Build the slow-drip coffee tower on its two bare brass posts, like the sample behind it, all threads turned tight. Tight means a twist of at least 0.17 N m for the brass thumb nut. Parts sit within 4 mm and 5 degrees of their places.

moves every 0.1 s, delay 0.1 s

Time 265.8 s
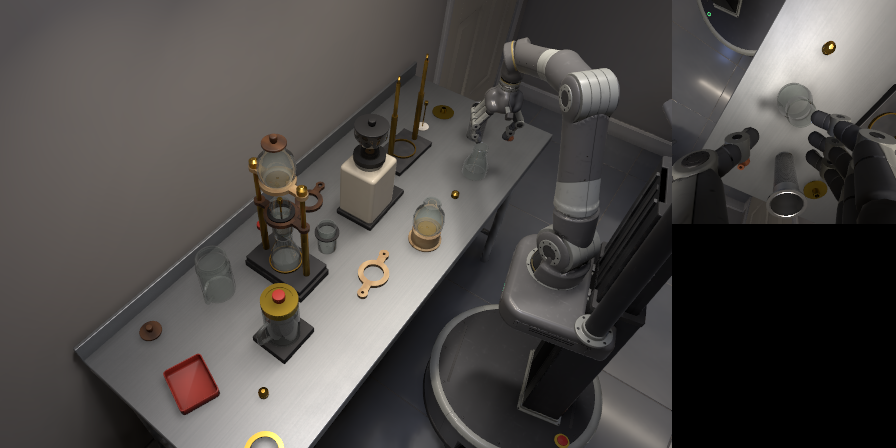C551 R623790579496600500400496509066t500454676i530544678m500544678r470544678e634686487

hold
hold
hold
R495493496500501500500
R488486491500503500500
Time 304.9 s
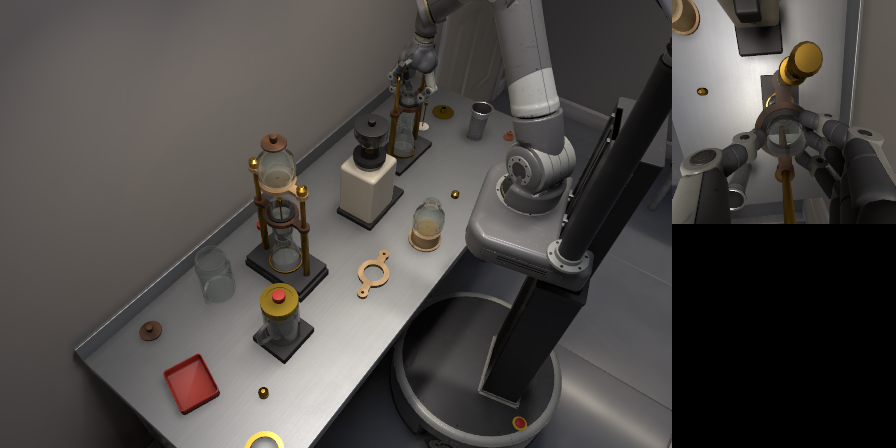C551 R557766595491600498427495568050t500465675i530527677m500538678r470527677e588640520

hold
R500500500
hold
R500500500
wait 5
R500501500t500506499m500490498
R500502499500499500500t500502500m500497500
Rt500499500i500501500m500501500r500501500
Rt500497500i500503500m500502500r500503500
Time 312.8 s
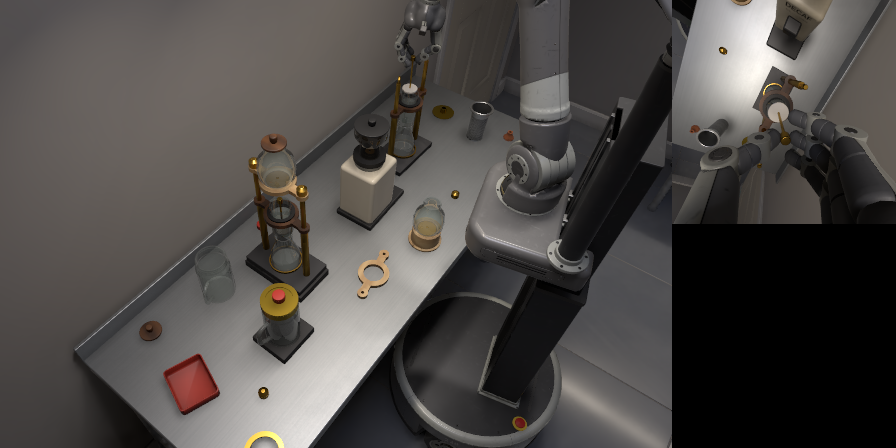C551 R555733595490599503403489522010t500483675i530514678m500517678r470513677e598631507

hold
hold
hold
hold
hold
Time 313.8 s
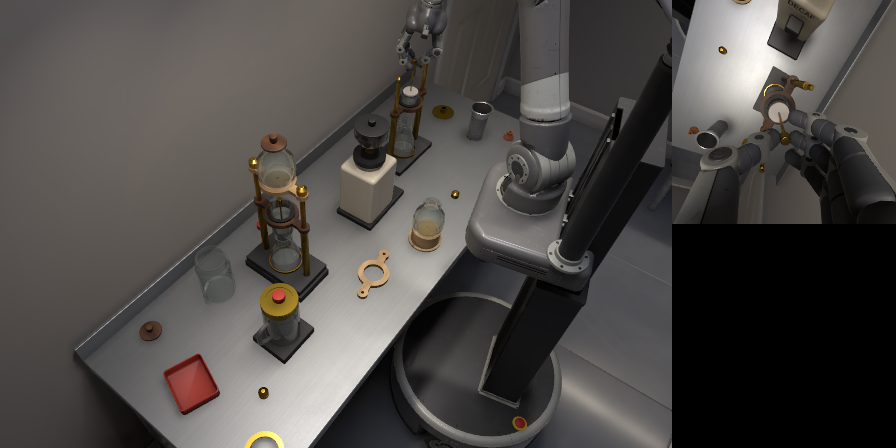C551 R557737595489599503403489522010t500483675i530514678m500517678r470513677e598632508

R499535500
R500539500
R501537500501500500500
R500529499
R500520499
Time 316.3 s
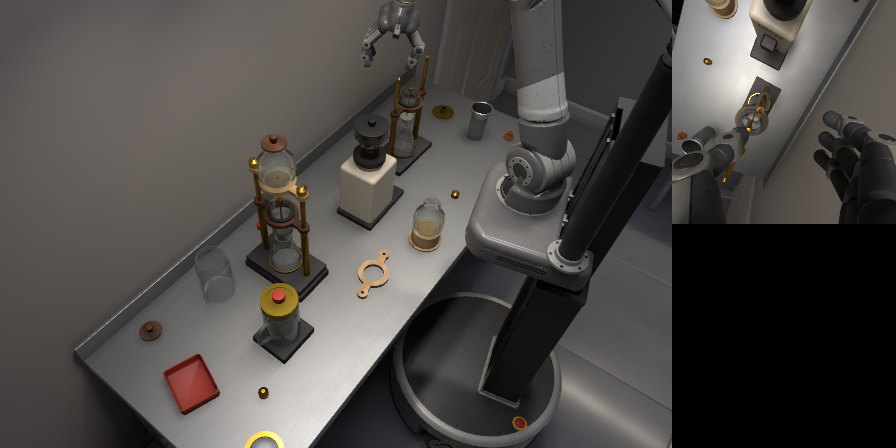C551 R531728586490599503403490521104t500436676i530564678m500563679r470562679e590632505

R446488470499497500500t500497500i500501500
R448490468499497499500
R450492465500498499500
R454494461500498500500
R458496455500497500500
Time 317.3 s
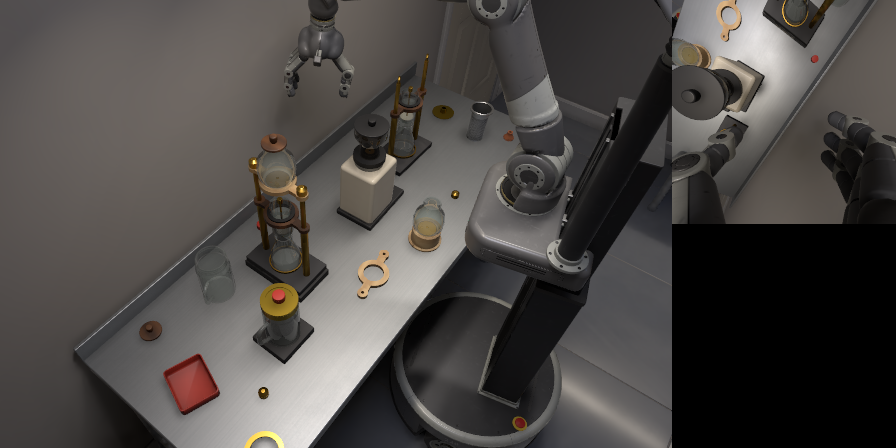C551 R485725538493600502401493512110t500432676i530566678m500565678r470566678e577633493

R508523444499497499500
R515526448499498499500
R521529451500497499500
R525531453500497499500
R527533455499498499500
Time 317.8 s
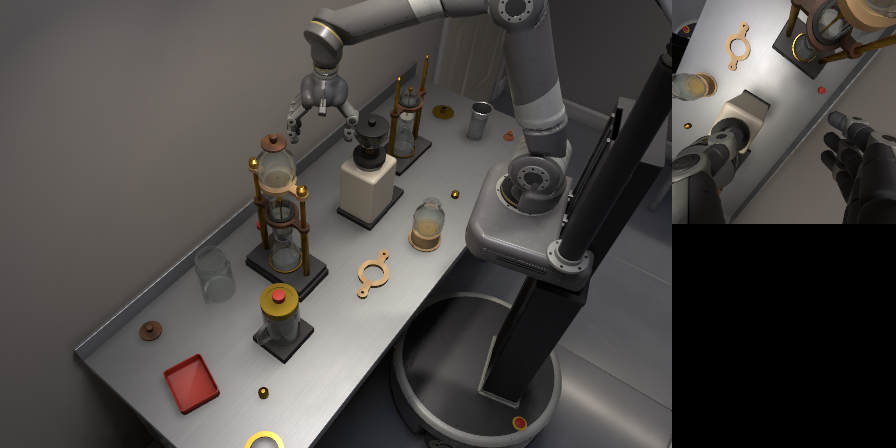C551 R493739508495600501400495507110t500432676i530566678m500565678r470566678e584629484

R529534458499498499500
R529537461499497499500
R529539463499497499500
R529542466500498499500
R528544468500498499500
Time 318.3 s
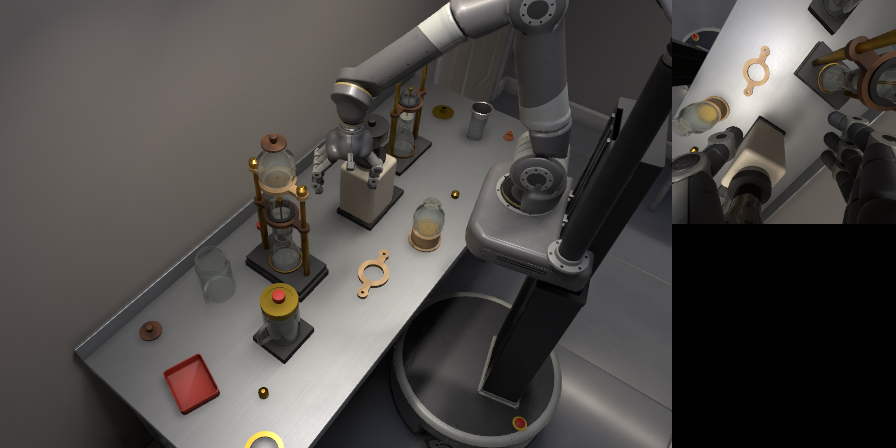C551 R509760486496600500400496502110t500432676i530566678m500566678r470566678e586628479

R526546471499498499500
R525549474499498499500
R522553478500498499500
R519555481
R514554486
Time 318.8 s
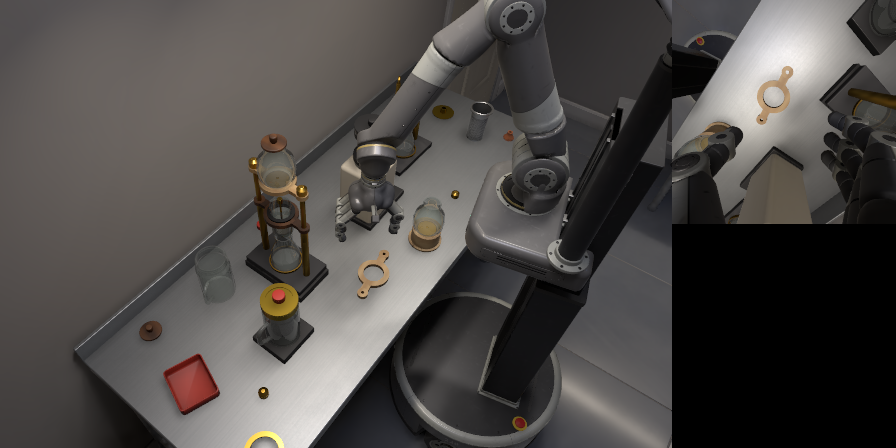C551 R522788471499600501400499499110t500432676i530566678m500566678r470566678e569635477

R510551491
R506541495
R502528498
R501516500
R501509500
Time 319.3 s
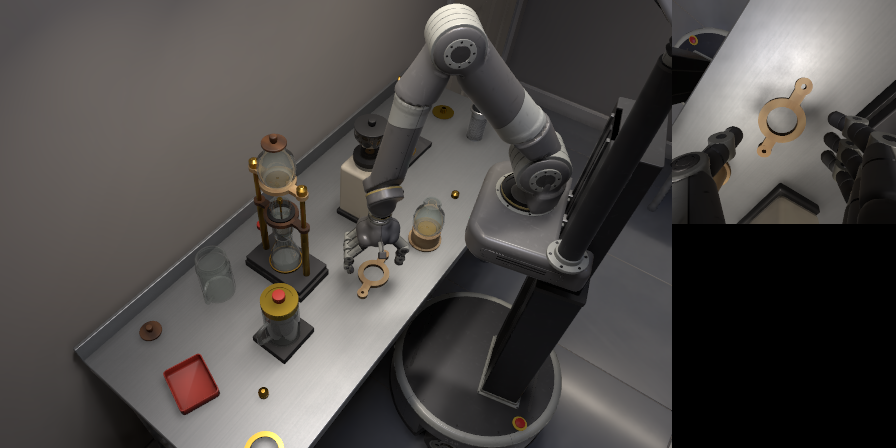C551 R526811467499600500400499499111t500432676i530566678m500566678r470566678e551647471

hold
hold
hold
hold
hold
R500509501t500510500i500492500m500492500r500492500
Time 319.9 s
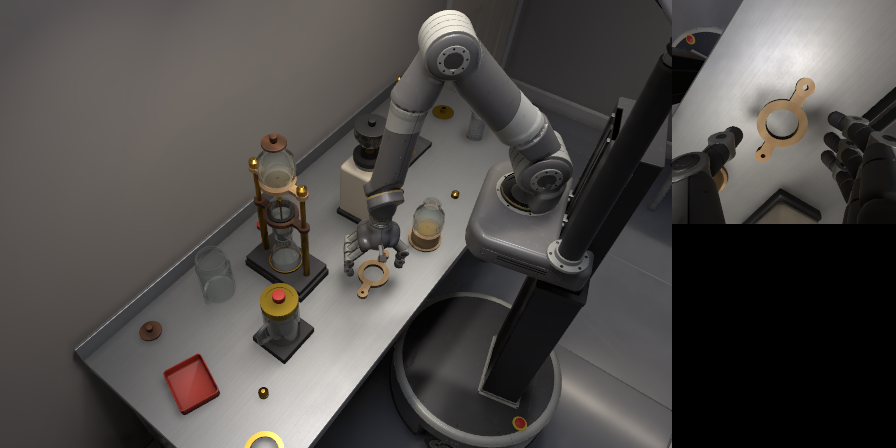C551 R526812467498600500400498499111t500432676i530566678m500566678r470566678e550647471

R500517502t500513500i500488500m500488500r500489500
R499523502i500488500m500488500r500489500
R500524501499499500500i500488500m500488500r500489500
R501519501t500504500i500488500m500488500r500488500
R500512501500500500500t500504500i500488500m500489500r500488500
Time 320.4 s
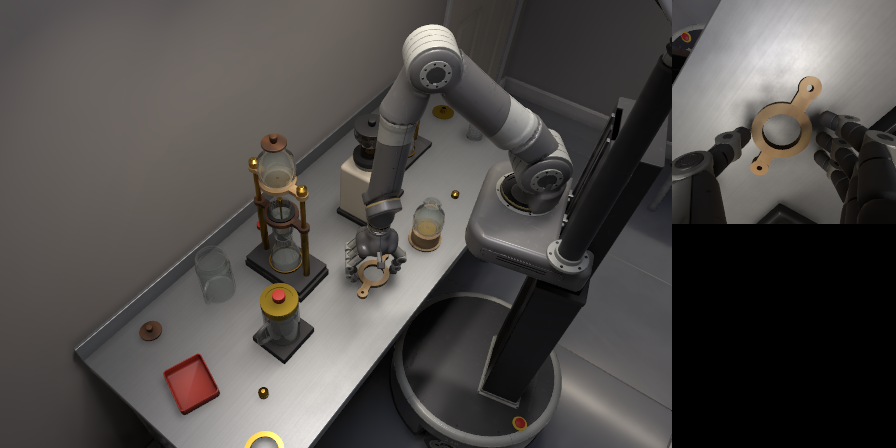C551 R526823468499600499400499498085t500443676i530551678m500551678r470553678e541657470

R500506500t500496500i500501500m500499500r500501500
Rt500502500i500502500m500497500r500501500
Rt500507500i500501500m500495500r500499500
Rt500509500i500498500r500498500
Rt500513499i500494499m500489499r500494499
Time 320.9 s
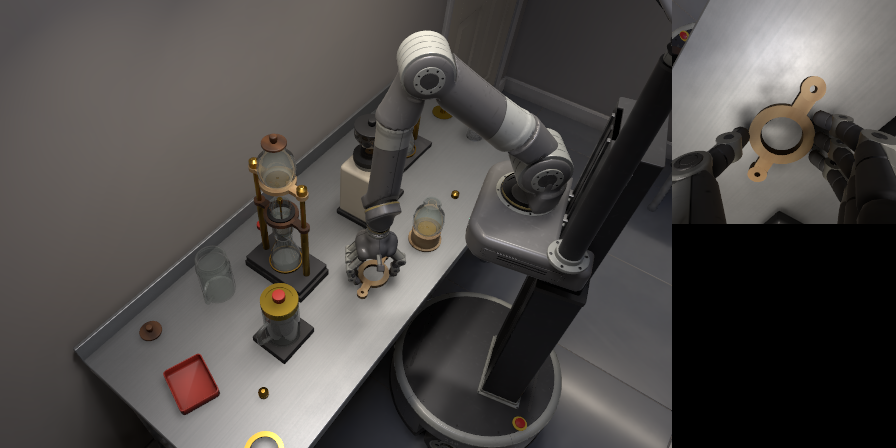C551 R526824468499600500400499498085t500442676i530547678m500551678r470548678e541657470

hold
Ri500495500m500487500r500494500
Rt500513499i500495500m500486499r500496500
R500503500
R500495500
R500483500t500513500m500485499r500497500
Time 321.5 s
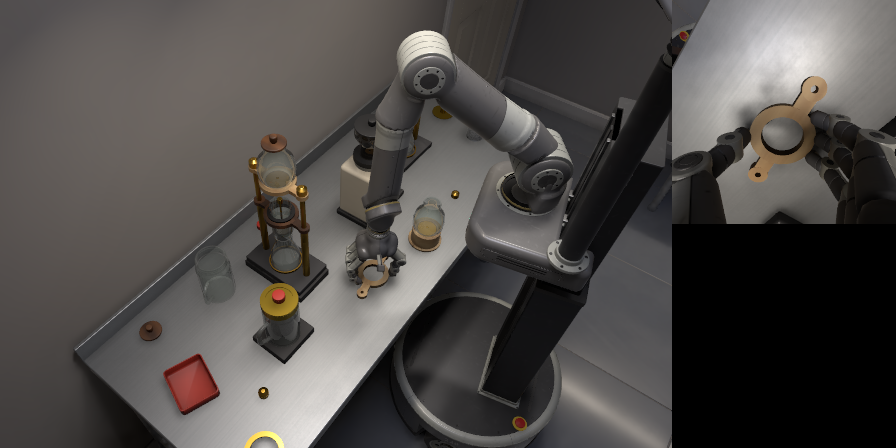C551 R526823468499600500400499498084t500444675i530542678m500551678r470542677e542656470

R500465501
R501451502
R500443503500501500500
R499439504500502500500
R498439506500502499500
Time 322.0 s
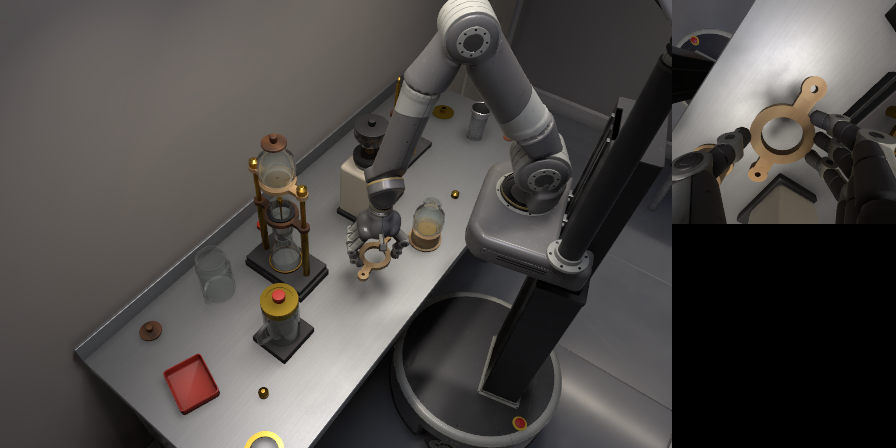C551 R526796469498600500400498499083t500444676i530542678m500550678r470542678e566636476

R498439508500502499500
R497440511500503499500
R497440513500503499500
R496440516499502499500
R495441519499502499500
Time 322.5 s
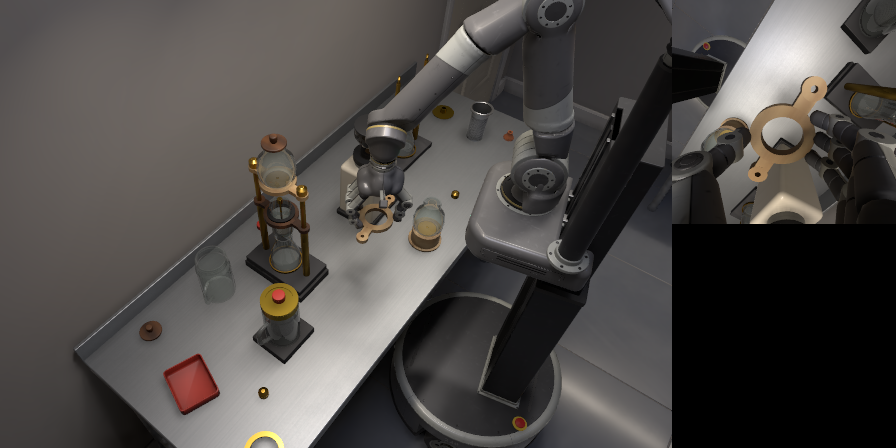C551 R524763476498600500400498504083t500444676i530542678m500550678r470542678e597625475

R495443523500503499500
R495445527500503499500
R496448532500503499500
R497452537500503499500
R500456543500503499500
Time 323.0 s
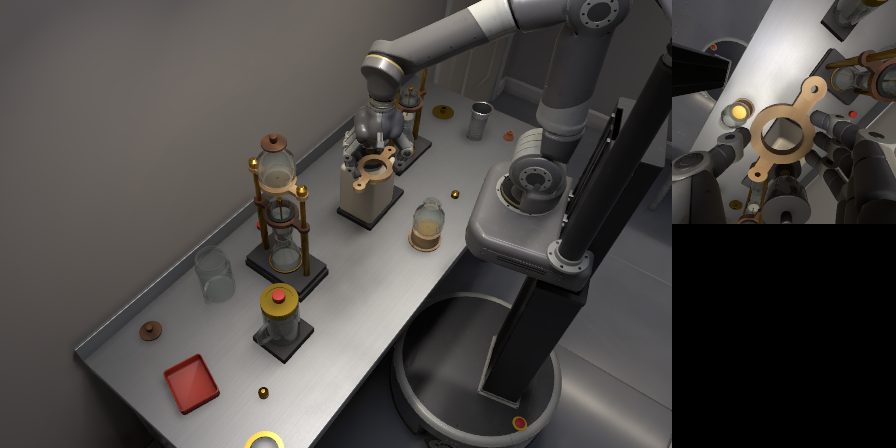C551 R522733492498600499400498509083t500444676i530542678m500550678r470542678e611623472

R504460547501503500500
R511466550
R519473552500502499500
R525482553500503499500
R529490553500503500500
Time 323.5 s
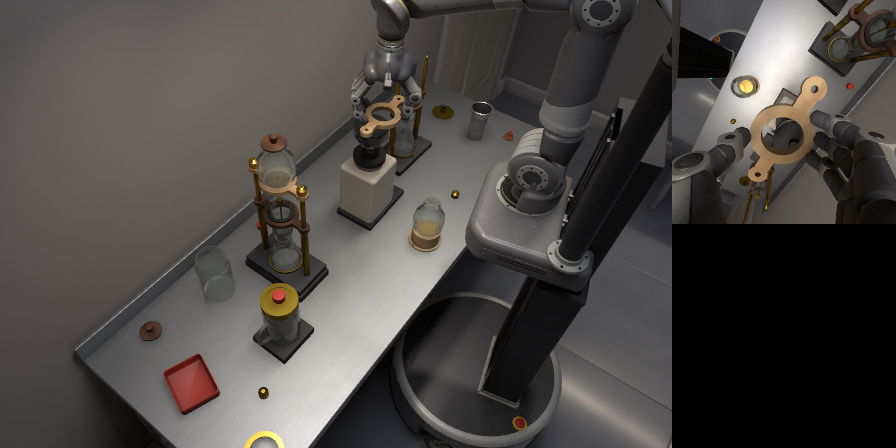C551 R530716519498600499401498514083t500444676i530542678m500550678r470542678e614623472

R532497552501503500500
R533501552501503499500
R531504553501502499500
R528507554500502499500
R526508554
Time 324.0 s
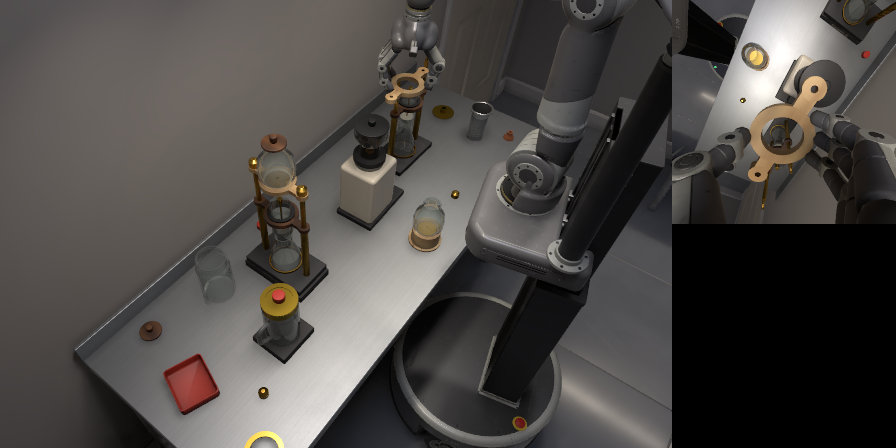C551 R548717549498600499402499518083t500444676i530542678m500550678r470542678e611623477

R524509555501501500500
R523511555
R521513555
R518516552
R515519545
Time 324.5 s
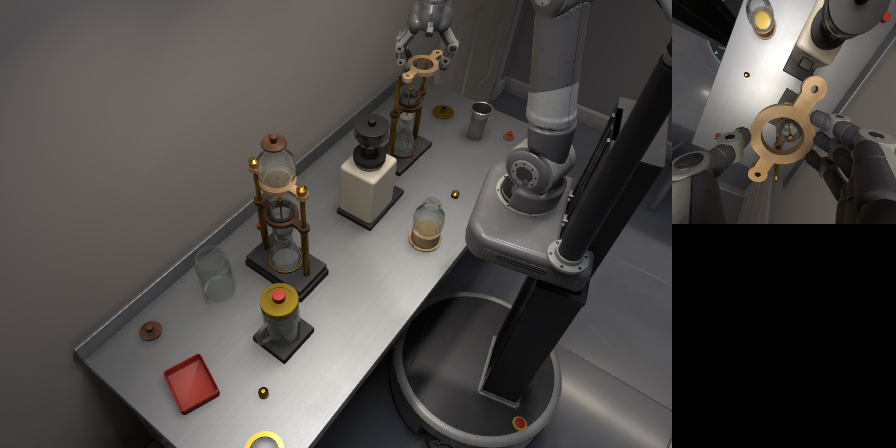C551 R560724580498600499402499519083t500444676i530542678m500550678r470542678e599627493

R510519531
R505517518
R501512507
R500507501
R500503499
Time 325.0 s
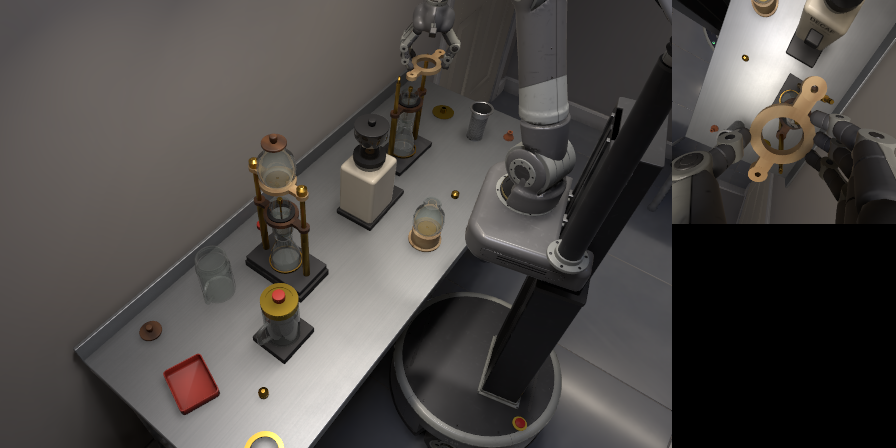C551 R563732589498600500402499519083t500444676i530542678m500550678r470542678e595630501

hold
hold
R499500500
hold
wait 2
R493499505
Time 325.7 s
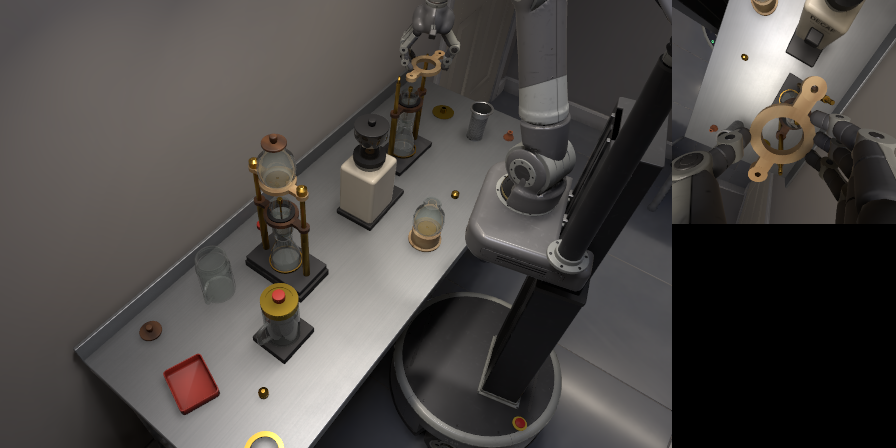C551 R563732589498600500402498519083t500444676i530542678m500550678r470542678e595630501

R486499511
R484501514500500499500
R485502512
R490502508
R495503505
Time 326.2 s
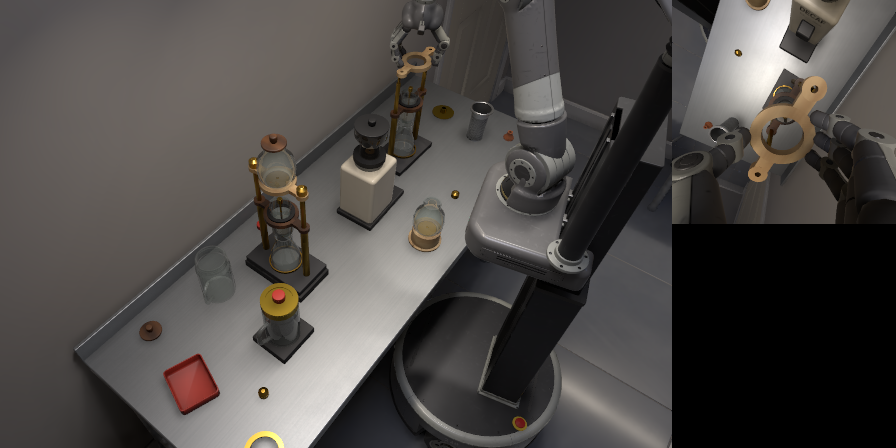C551 R556733595499600500402499519083t500444676i530542678m500550678r470542678e590633507

R498508502
R499512501
R500514500
R500513499
R500510499
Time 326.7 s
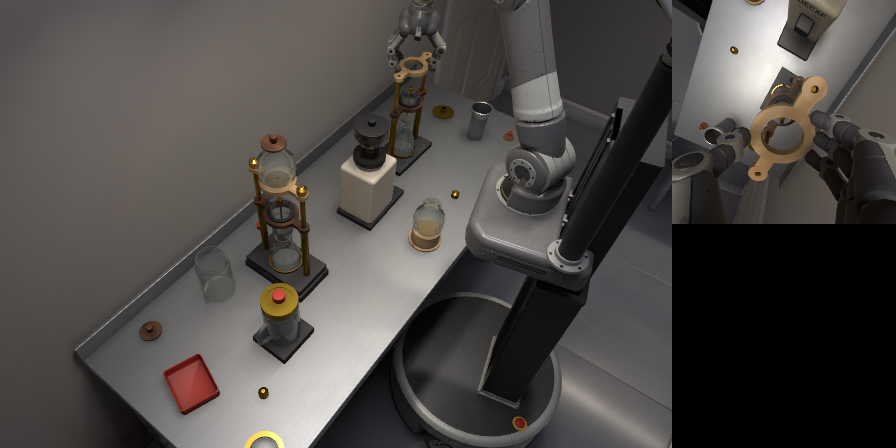C551 R555739596499600500402499519083t500444676i530542678m500550678r470542678e588634509

R500507499
hold
hold
R500500500
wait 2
R500500500
Rt500508500i500497500m500491500
R500501500t500501500i500499500m500499500r500499500
R500502500t500499500i500501500m500501500r500501500
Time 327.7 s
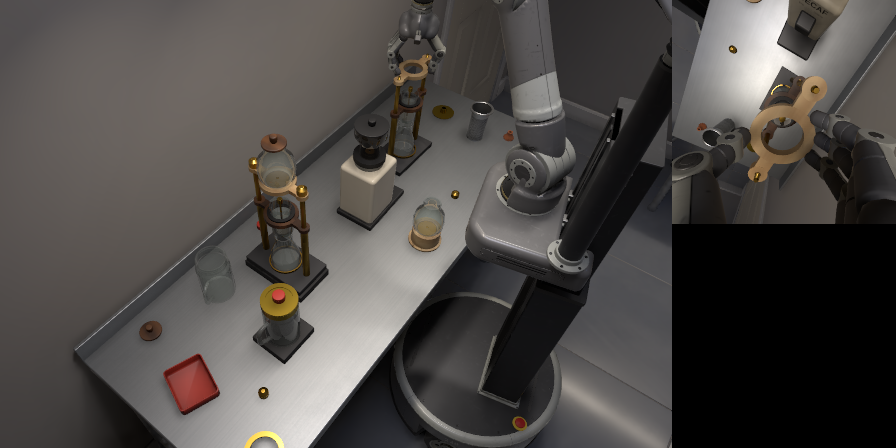C551 R555740596499600500402499519084t500443676i530542678m500551678r470542678e588635509

Rt500498500i500503500m500502500r500503500
Rt500497500i500504500m500504500r500504500
Rt500494500i500509500m500506500r500510500
Rt500489500i500517500m500509500r500518500
Rt500493500m500507500
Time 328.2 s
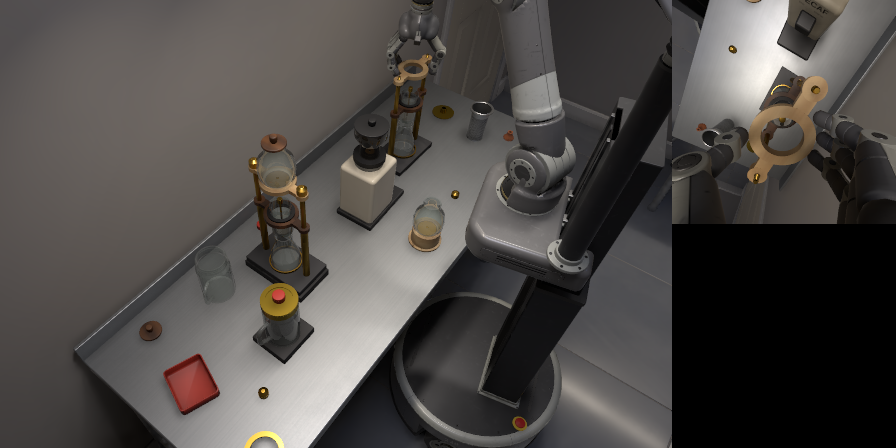C551 R555741596499600500402499519097t500437676i530551678m500557678r470552678e588635510

Rt500498500r500510500
Rt500506500i500499500m500499500r500499500
R500494500t500514500i500489500m500490500r500488500
R500485500t500516500i500488500m500488500
R499478496t500511500i500488500m500488500r500488500
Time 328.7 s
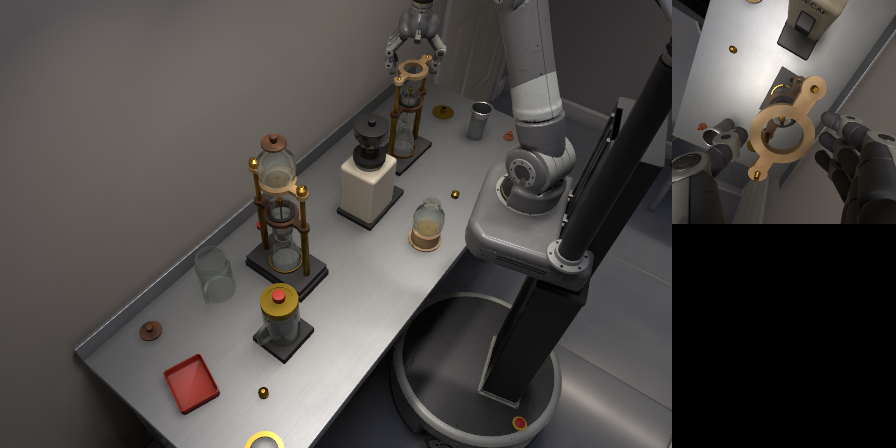C551 R555738596499600500402499519086t500444676i530552678m500554678r470552678e588634509

R497475490t500506500i500488500m500488500r500488500
R491476476t500503500i500488500m500488500r500488500
R485480459500499500500t500511500i500488500m500488500r500488500
R481484446500498500500t500512500i500495500m500495500r500495500
R480489440499498500500t500512500i500495500m500495500r500495500
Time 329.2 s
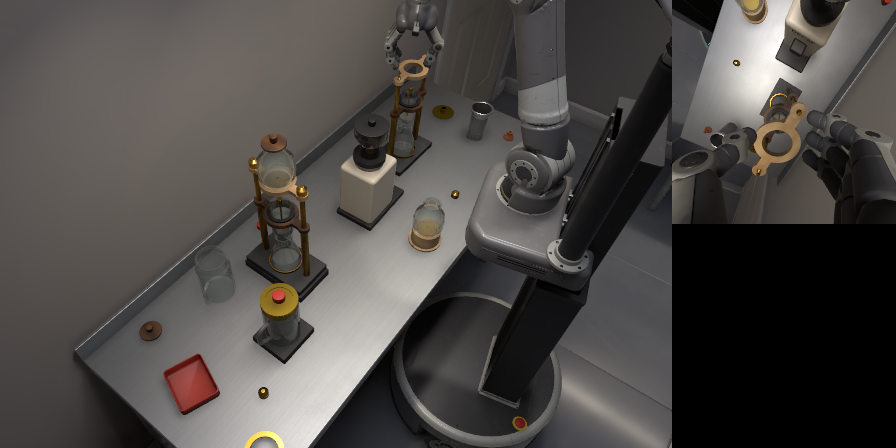C551 R549726578499600501402498518059t500455676i530536678m500538678r470536678e595628495

R480493439499497499500t500501500i500498500m500498500r500499500
R481496439499496499500t500503499i500495499m500494499r500495499
R481498438499495500500t500502500i500499500m500499500r500499500
R481499438499494500500t500507499i500498500m500498500r500498500
R482500438499494500500t500503500i500501500r500500501
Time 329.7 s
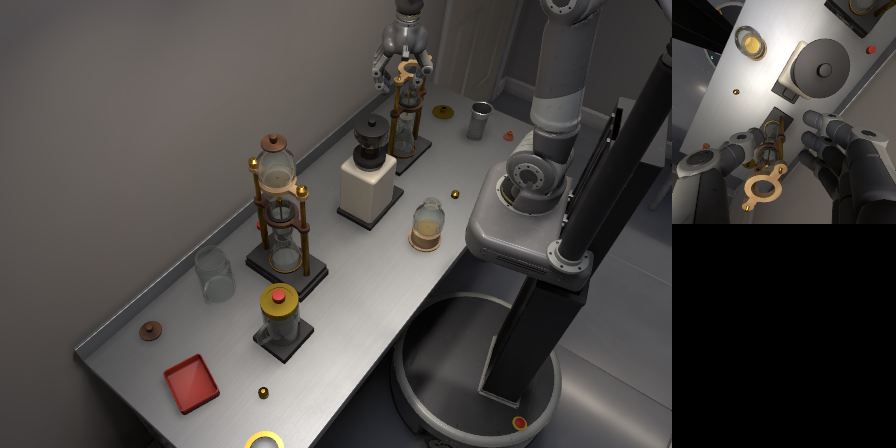C551 R538723544499600501400499509049t500462676i530533678m500534678r470533678e607624479

R482502437499494500500t500503500i500498500m500498500r500498500
R483503437499493500500t500506499i500496499m500495499r500496499
R484504437499493500500t500501500i500501500m500499500r500501500
R484505438499494500500i500502500m500501500r500502500
R484506438499494500500
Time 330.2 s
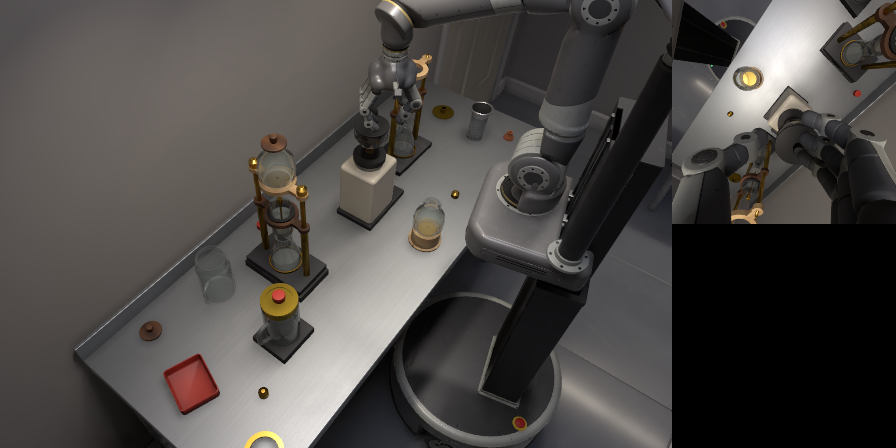C551 R529725509499600501400499497043t500466675i530532678m500532678r470532678e615623472

R484508438499493500500
R483509438499493500500
R482511439499494500500
R481512440499494500500
R479513441499493500500
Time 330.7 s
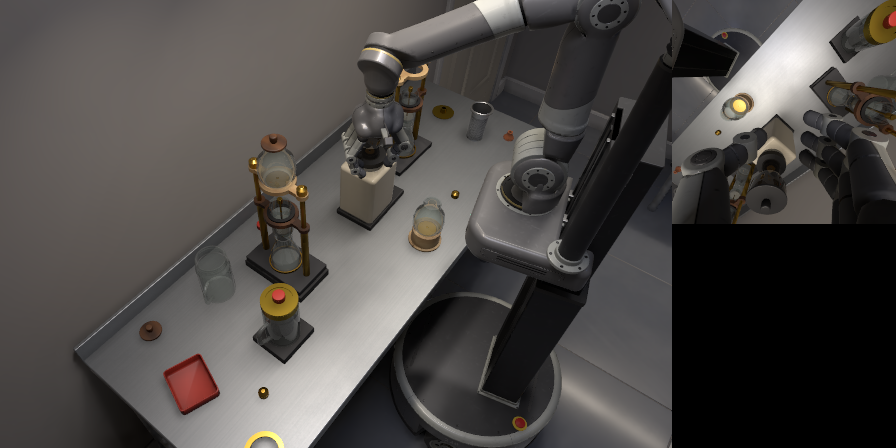C551 R519731474500600501401500485045t500465675i530533678m500533678r470534678e610623471

R476514441499493501500
R474515442499494501500
R472516444499494501500
R470517445499493501500
R468518446499493501500
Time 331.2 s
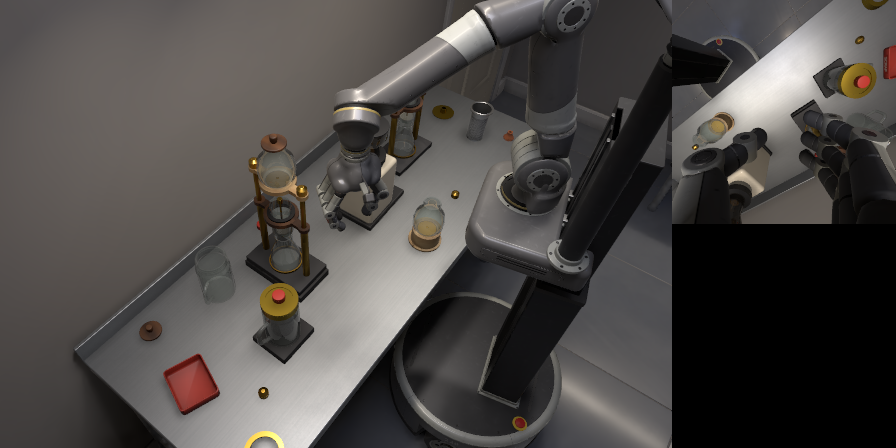C551 R505739442500600501404500472045t500465675i530533678m500533678r470534678e589626470

R467519447499494500500
R465520448499494500500
R464521451499493501500
R463523452499493502500
R463526453499494501500
